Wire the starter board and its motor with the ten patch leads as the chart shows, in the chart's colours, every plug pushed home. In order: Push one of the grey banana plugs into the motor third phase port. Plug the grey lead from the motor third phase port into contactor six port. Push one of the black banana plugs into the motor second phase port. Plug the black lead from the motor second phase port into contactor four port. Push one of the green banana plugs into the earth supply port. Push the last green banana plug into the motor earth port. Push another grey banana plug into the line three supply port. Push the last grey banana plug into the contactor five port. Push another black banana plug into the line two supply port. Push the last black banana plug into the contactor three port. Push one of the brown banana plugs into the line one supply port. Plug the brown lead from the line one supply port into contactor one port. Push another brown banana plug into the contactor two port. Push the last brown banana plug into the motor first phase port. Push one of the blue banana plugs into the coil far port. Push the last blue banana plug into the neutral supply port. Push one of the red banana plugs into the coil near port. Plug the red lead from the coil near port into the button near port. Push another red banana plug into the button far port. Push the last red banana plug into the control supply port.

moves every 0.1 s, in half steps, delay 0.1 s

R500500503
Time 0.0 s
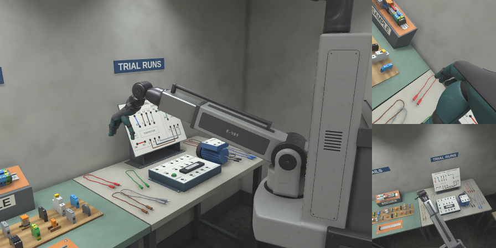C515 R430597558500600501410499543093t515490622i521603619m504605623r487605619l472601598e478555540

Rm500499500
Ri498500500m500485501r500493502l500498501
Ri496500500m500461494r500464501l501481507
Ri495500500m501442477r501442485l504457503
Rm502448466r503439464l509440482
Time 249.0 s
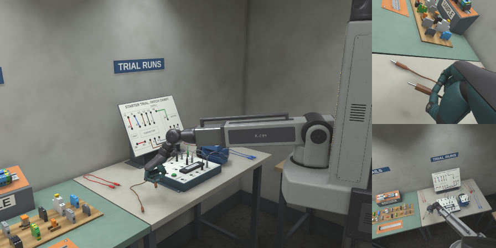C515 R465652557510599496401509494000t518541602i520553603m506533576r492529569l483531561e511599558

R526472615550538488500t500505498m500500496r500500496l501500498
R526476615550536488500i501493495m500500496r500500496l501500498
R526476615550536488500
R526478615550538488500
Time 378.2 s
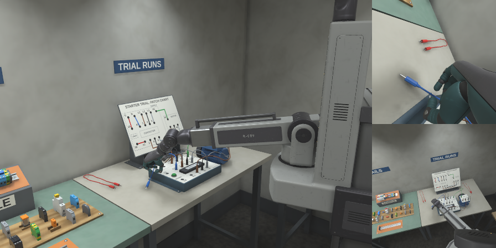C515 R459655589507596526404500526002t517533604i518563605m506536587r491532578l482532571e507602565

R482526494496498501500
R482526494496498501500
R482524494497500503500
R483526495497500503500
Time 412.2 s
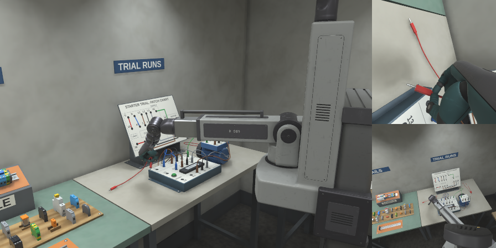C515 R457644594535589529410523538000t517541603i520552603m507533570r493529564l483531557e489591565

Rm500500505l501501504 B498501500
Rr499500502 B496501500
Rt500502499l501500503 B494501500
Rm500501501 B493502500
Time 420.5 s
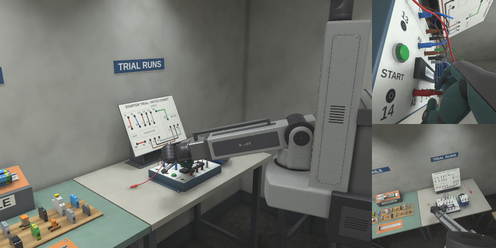C515 R508650591567571522485483598007t518528604i518567605m507534582r491531577l482531566e505612547

R493488501t500501499i500499500m499504508l500501504
R490480498m499504508
R487472497
R482466497t500502500i500498500m500501500
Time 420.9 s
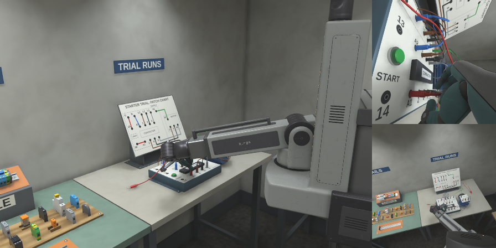C515 R507647590567571522485483598009t518528604i518567605m506538591r491532579l482532570e504609547

R465464495498500501500t500504500i501495499m500498496
R448464490498498507500m501498495
R427482487491494520500t500500499i500498499
R411500485484490534500t500506498i501494497m500498496r500499497l501500498
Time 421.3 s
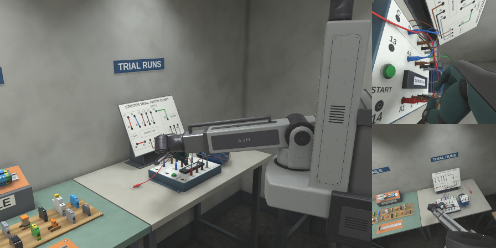C515 R498640588564574522485484598003t518531604i519563605m506537588r491532579l482532570e498603545

R401514485481486544500t500501500i500499500m500500499r500500499l500500501
R401524485479486548500t500501500i500497499l500500501
R401530485478486549500t500499501i500503501m500501501
R402534487478486549500i500502501m500500501
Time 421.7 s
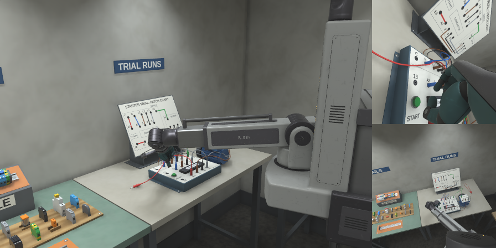C515 R476644584536592515479493598000t518533603i519560604m506536586r491532578l482532570e492597545

R407536487478486549500
R413540488480486545500
R427542489485490538500
R441544494488492530500
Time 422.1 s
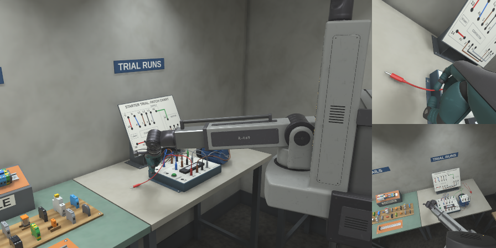C515 R455652581504600502471499596001t518533604i519562605m506536587r491532578l482532570e490599548

R463548496491494518500
R480546498
R493528501500500503500
R498510501
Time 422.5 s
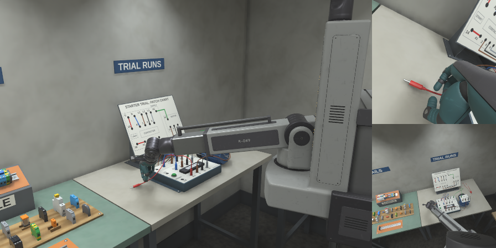C515 R448660579494600497468500595001t518533604i519562605m506536587r491532578l482532570e488607550

hold
hold
R488510510501494494500
R477520519504488489500
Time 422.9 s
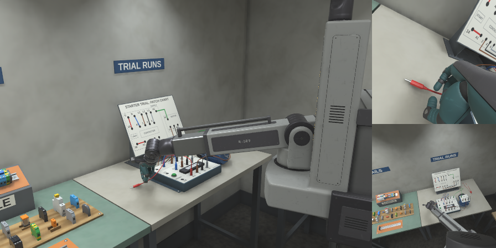C515 R448661579494600498467500595001t518533604i519562605m506536587r491532578l482532570e488608550

R475526520504488489500
R481528518502490490500
R492526512
R499524506
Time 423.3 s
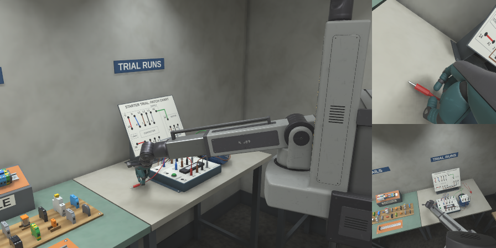C515 R443667583502600500460501592001t518533604i519562605m506536587r491532578l482532570e481612553

R503516503
R503508503
hold
hold
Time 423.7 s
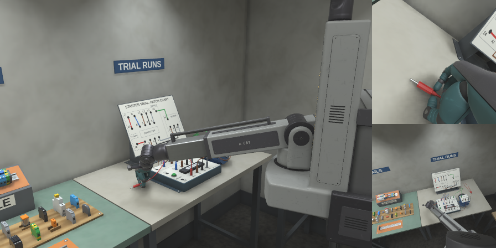C515 R444670583502600500460500592001t518533604i519562605m506536587r491532578l482532570e481615554

Rt500503500i500497499
Rt500505500i500495499
hold
Ri501496499
Rt500502500i501496499
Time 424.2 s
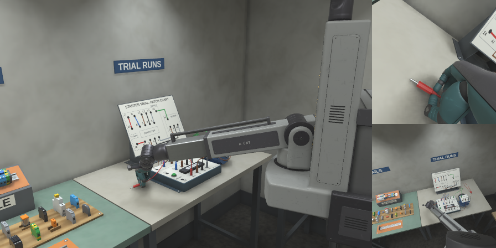C515 R444670583502600500460500592000t518538604i519558604m506536587r491532578l482532570e481615554

Ri501496499
Rt500502500i501496499
Rt500503500i501496499
Ri500495498
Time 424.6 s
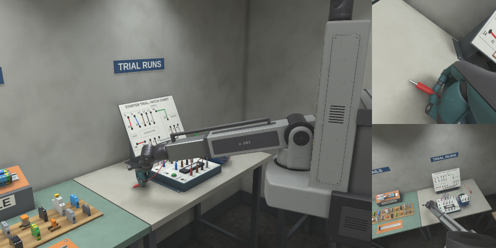C515 R444670583502600500460501592000t518539604i520555603m506536587r491532578l482532570e481615554

Rt500503500
Ri500495498
Rt500503500
Rt500502499i501499498
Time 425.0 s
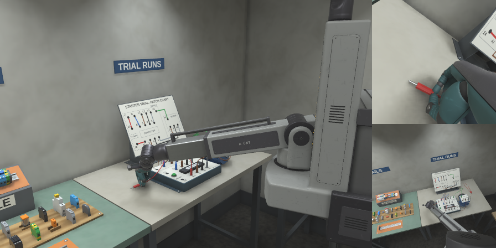C515 R444670583502600500460501592000t518540605i519553604m506536587r491532578l482532570e481615554

Rt500502498i501496497m500500499r500499499l501500500
Rt500502497i501495496m500498496r500499496l501500497
Rl502499496
R500498500i501496497m500498496r500499496
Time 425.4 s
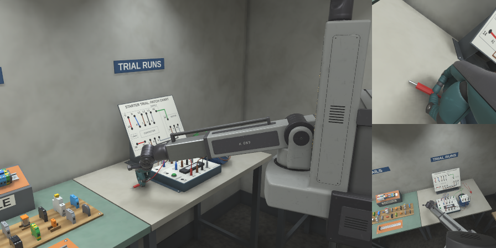C515 R444670583502600500460501592000t518540604i520553603m507535584r491531576l482532569e481615554

R500492500m500498496r500499496l501499496
R500484503m500499496r500499496l501500497
R500476503m500499496r500499496
R500474503r500499496l501500498
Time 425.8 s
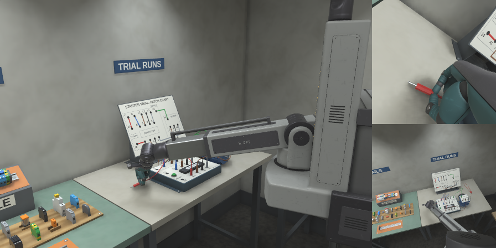C515 R444668583502600500460500592000t518539604i520552603m507533580r492530573l483531564e481613553

R500472503m500500498
R500478503r500500497
Rm500500499
hold
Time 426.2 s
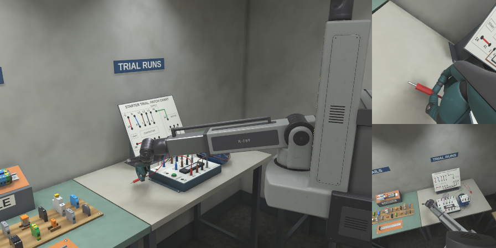C515 R444662583502600500460501592000t518539604i520552603m507533577r492529570l483530562e482609554

hold
R505472496502500499500
R511444488502500496500
R527428473506504485500
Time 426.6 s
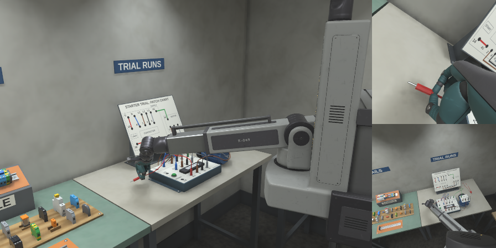C515 R444658583502600501460500592000t518539604i520552603m507533577r492529569l483531562e482607553

R540424457513506474500t500504498m500500499r500500498
R553422444515508465500i501495497m500500498r500500497l501500499
R563424438519512459500t500505498m500500496r500500496l501500498
R578432447519512456500i501494496m500499496r500499496l501500498
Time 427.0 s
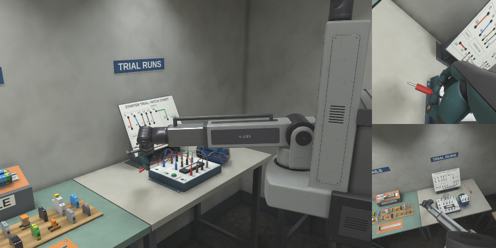C515 R455642573522597509465499594000t518539604i521552603m507533576r492529568l483530561e482594542

R592444461519512456500t500506497m500499496r500500496l501500498
R605466490519512454500t500507496m500500497r500500496l500501498
R610490519519512454500i500494496
R607510540519512456500
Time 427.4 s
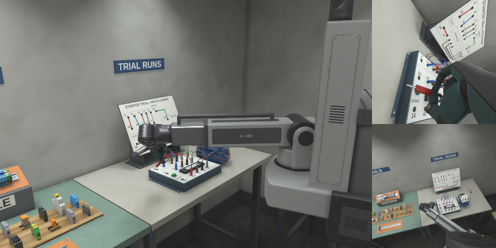C515 R477632568552583520472495596000t518540603i522551602m507533571r492529565l483531557e485588531

R598524552517512458500m500500499l501500500
R584536550515510465500t501506497
R571542543511508473500
R545548528507504484500
